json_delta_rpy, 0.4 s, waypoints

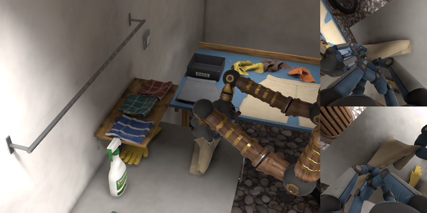R 503 -218 990, 11 49 -86, 99 -5 10, 0, tips 0 -5 175, -25 0 113, 0 14 179, 14 0 154. L 515 -118 1074, -1 -51 -86, -42 78 -46, 0, tips 0 6 175, -25 0 113, 0 -13 179, 16 0 150. Base. Camera 279 1205 2206, 27 -76 -59, -95 -32 -1

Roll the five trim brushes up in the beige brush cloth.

{"right": {"position": {"x": 2.9, "y": -0.3, "z": -7.2}, "rotation": {"roll": 0.4, "pitch": -2.6, "yaw": -3.4}, "thumb": {"thumb_x": 0.0, "thumb_y": 3.6, "thumb_z": -1.4}, "index": {"index_x": -0.6, "index_y": 0.0, "index_z": 0.3}, "middle": {"middle_x": 0.0, "middle_y": -10.8, "middle_z": -6.0}, "ring": {"ring_x": 2.1, "ring_y": 0.0, "ring_z": -1.8}}, "left": {"position": {"x": 4.0, "y": -0.6, "z": -6.3}, "rotation": {"roll": 0.0, "pitch": -0.1, "yaw": 0.0}, "thumb": {"thumb_x": 0.0, "thumb_y": -3.3, "thumb_z": -1.6}, "index": {"index_x": -0.7, "index_y": 0.0, "index_z": 0.6}, "middle": {"middle_x": 0.1, "middle_y": 8.8, "middle_z": -5.2}, "ring": {"ring_x": 2.6, "ring_y": 0.0, "ring_z": -2.7}}}
